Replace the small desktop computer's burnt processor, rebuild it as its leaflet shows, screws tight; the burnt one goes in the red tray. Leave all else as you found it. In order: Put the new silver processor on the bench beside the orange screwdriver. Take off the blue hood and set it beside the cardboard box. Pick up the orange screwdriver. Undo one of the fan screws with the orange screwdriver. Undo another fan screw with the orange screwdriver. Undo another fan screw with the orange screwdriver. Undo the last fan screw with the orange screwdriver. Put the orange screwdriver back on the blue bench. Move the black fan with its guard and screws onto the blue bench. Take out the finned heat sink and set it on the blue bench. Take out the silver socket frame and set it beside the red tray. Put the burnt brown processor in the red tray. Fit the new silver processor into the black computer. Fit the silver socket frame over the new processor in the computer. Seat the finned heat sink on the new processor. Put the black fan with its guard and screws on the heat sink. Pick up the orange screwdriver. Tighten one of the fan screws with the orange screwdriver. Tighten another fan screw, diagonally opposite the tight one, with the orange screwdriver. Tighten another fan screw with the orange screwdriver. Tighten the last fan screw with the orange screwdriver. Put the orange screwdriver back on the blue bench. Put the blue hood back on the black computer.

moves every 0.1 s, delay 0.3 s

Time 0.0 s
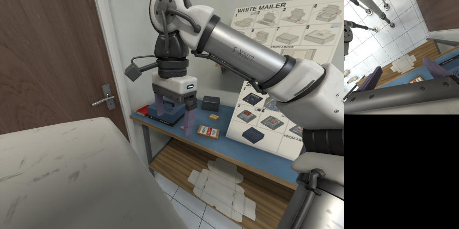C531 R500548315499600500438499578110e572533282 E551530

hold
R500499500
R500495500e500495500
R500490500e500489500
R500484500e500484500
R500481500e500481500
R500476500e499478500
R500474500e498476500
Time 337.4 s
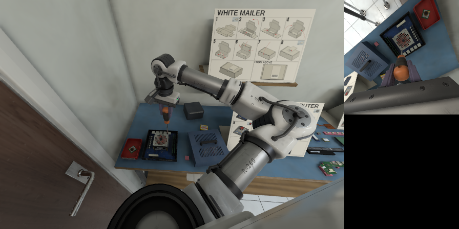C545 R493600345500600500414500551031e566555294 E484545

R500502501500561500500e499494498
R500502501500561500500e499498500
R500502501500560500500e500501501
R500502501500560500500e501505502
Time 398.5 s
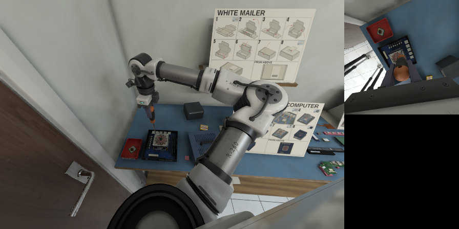C545 R475600347500600500532500595031e554548305 E484545

R501501500501559501500e501500499
R501501500500559500500e501502500
R501501500500560501500e501500499
R501501499501560501500e502503499
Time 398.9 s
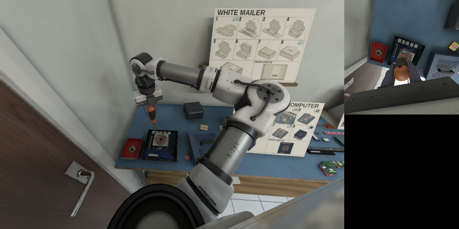C545 R476600347500600501593500537031e554547304 E484545

R501501499501560501500e502500498
R501501499500560501500e502502499
R500501499500560501500e501500499
R500501498500560500500e501502500
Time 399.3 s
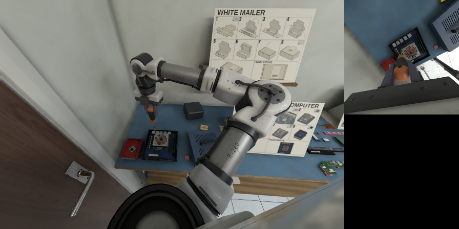C545 R476600347500600501588500453031e555547304 E484545

R500501498500556500500
R500501499500536500500
Re500498499
R500501500500502500500
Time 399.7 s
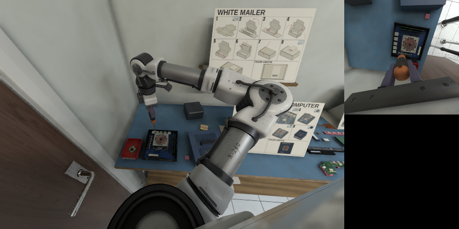C545 R476600346500600501522500402031e555547303 E484545

hold
hold
R500498500
R499495500500495500500
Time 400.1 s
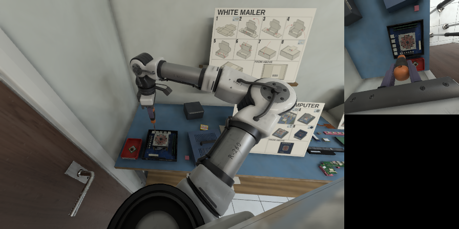C545 R476599346500600501500501400031e555545302 E484545

R499495500499476500500
R500497501499454500500
R500499502500442500500
R500500502500440500500
R499500501500440499500e499523511
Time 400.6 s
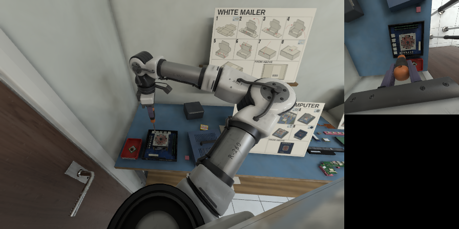C545 R476598346500600500514500401031e555546303 E484545

R499500501500440499500e498509506
R498500501499440500500e499504503
R499499500499441500500e499498500
R498499500500441500500e500500500
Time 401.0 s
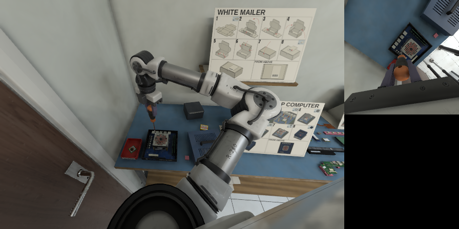C545 R476598347500600500583500445031e555555307 E484545

R498499500500440500500e499500501
R498500499500440500500e499498500
R499500499500440500500
R500500499500440500500e499499500
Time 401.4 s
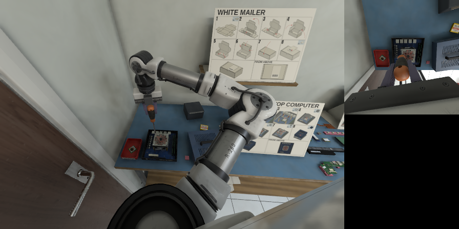C545 R476598347500600500596500527031e555555308 E484545

R499500499499440499500
R500500498499440499500e499495499
R499500498499440500500e501499499
R501499499500440500500e501495497
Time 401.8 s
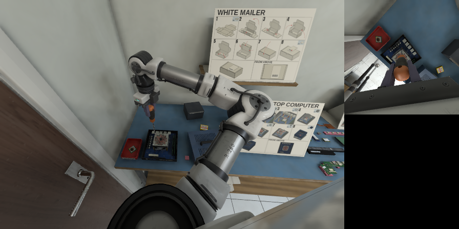C545 R475598347500600500541500591031e555556308 E484545

R500500499500440500500e501500499
R501500499499440499500e501499499
R501500498499440499500e501502500
R501499499499440500500e501504501
